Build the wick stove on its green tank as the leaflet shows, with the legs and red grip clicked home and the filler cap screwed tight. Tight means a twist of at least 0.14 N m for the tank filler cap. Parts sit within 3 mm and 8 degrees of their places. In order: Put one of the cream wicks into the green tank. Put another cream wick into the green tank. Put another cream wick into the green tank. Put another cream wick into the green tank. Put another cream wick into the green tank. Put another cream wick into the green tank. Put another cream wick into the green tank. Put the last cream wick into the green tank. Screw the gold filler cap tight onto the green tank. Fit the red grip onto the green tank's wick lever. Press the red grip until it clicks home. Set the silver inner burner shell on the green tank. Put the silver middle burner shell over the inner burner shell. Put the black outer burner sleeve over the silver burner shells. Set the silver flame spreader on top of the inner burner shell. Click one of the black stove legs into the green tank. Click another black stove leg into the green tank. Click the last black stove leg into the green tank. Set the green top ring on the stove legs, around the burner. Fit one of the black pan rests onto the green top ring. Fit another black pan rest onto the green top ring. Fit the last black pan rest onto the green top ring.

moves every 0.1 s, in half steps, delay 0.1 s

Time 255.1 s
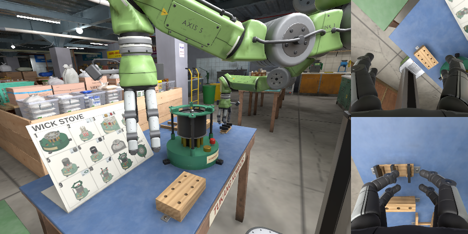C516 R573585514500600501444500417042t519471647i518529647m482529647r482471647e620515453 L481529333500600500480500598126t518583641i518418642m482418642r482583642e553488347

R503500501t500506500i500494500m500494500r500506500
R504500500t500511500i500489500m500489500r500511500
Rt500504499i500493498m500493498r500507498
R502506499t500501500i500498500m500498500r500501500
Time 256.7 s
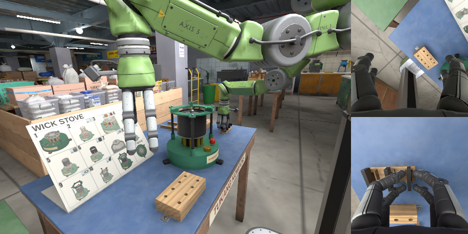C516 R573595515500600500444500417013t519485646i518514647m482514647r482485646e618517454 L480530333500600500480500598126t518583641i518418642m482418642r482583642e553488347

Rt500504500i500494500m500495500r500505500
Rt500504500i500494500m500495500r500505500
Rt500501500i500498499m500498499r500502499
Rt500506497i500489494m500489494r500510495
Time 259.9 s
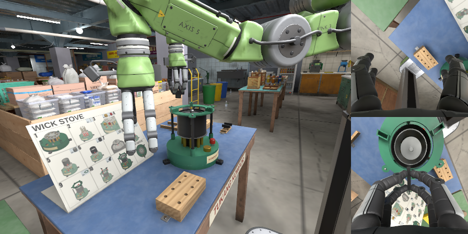C516 R499523434501600501540500408002t519490646i518508646m482508646r482490646e572481436 L480530333500600500480500598126t518583641i518418642m482418642r482583642e553488347

R493544492
R503528501
R504512503
hold
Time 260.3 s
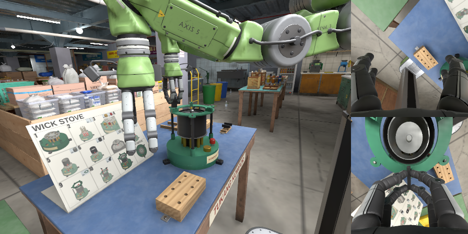C516 R495531430501600501544500410002t519490646i518508646m482508646r482490646e570485434 L480530333500600500480500598126t518583641i518418642m482418642r482583642e553488347

hold
R503500501497500499500
R504502503495500498500
R504510503
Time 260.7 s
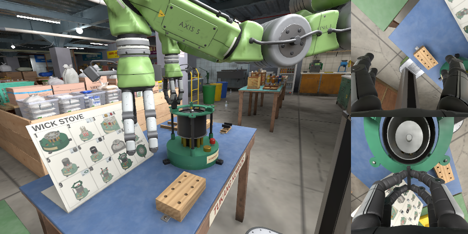C516 R495532430501600500544499410002t519490646i518508646m482508646r482490646e570486434 L480530333500600500480500598126t518583641i518418642m482418642r482583642e553488347

R505518502
R505522502
R503524501t500516492i500478489m500478489
R501512502
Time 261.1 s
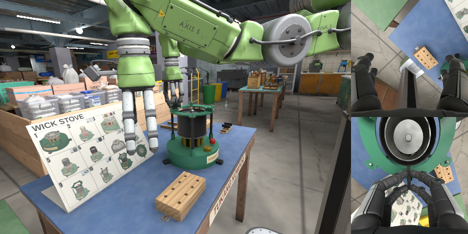C516 R495536430501600498544498410002t519490646i518508646m482508646r482490646e571487435 L480530333500600500480500598126t518583641i518418642m482418642r482583642e553488347

R504510503
hold
hold
R504498503
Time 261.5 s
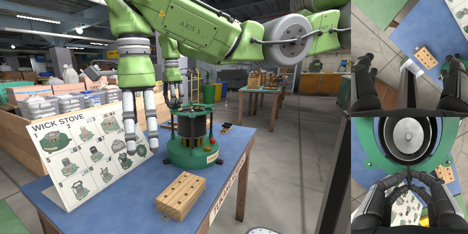C516 R495536430501600498544498410002t519490646i518508646m482508646r482490646e570487435 L480530333500600500480500598126t518583641i518418642m482418642r482583642e553488347

R504486503
R503478501
R503472501
hold
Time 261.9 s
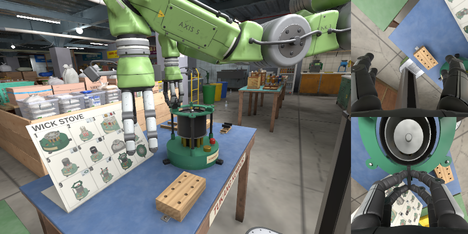C516 R495534430502600498544497410002t519490646i518508646m482509646r482490646e570487435 L480530333500600500480500598126t518583641i518418642m482418642r482583642e553488347

R504490500
hold
hold
hold
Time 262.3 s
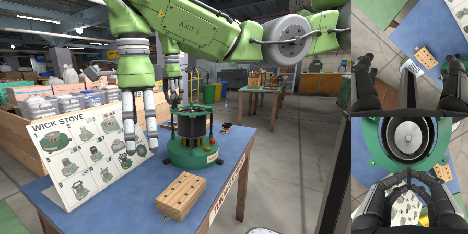C516 R495532430501600498544498410002t519490646i518508646m482508646r482490646e570486435 L480530333500600500480500598126t518583641i518418642m482418642r482583642e553488347

hold
hold
R505498502
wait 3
R499498498505500493500
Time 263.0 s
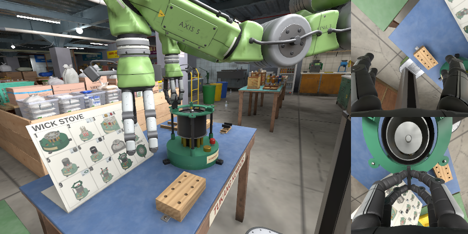C516 R496532430501600498544498410002t519490646i518508646m482508646r482490646e571486435 L480530333500600500480500598126t518583641i518418642m482418642r482583642e553488347

R496502497510500485500
R496506497508500489500
R499514498
R503516501
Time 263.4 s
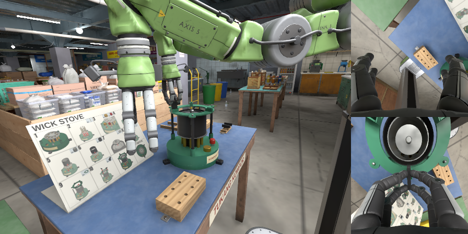C516 R495533430508600502544499410002t519490646i518508646m482508646r482490646e566481433 L480530333500600500480500598126t518583641i518418642m482418642r482583642e553488347

R504514503
R503508501
R503502501
hold
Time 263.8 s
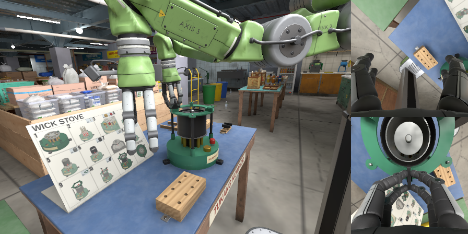C516 R495536430508600502544499410002t519490646i518508646m482509646r482490646e566483433 L480530333500600500480500598126t518583641i518418642m482418642r482583642e553488347

hold
Rt500508496i500488495m500488495r500512495
Rt500499500i500499500m500499500r500501500
Ri500501500m500501500r500499500
Rt500499500i500501500m500501500r500499500
